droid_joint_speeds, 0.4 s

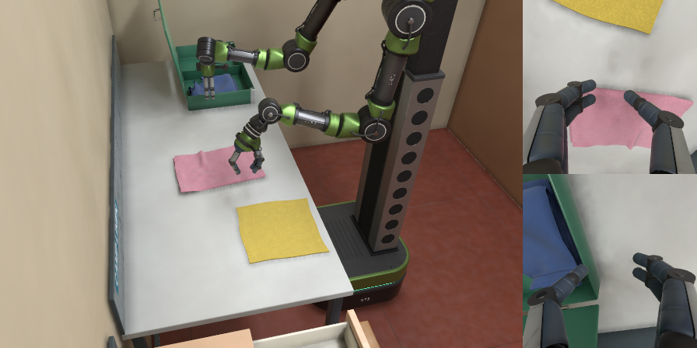R joints 8 20 83 -41 -99 -99, 573 -365 915, 0 0 -100, 13 99 0, 64, tips 0 -41 146, 12 40 147, -12 40 146. L joints -15 -1 104 -18 -63 -154, 527 136 888, 6 1 -100, 99 15 6, 39, tips 0 29 146, 12 -28 147, -12 -28 147. Torso joints 698. Base. Camera 789 1395 1953, -19 -74 -65, -97 24 1

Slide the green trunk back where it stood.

[0.09, -0.05, 0.05, 0.04, 0.14, -0.16, 0.61, 0.000, 0.011, 0.000, 0.000, -0.010, 0.000, 0.000, -0.016, 0.000, 0.00, 0.00, 0.00, 0.00, 0.00, 0.00, 0.69, 0.000, 0.000, 0.000, 0.000, 0.000, 0.000, 0.000, 0.000, 0.000, 0.000, 0.000, 0.000, 0.000]
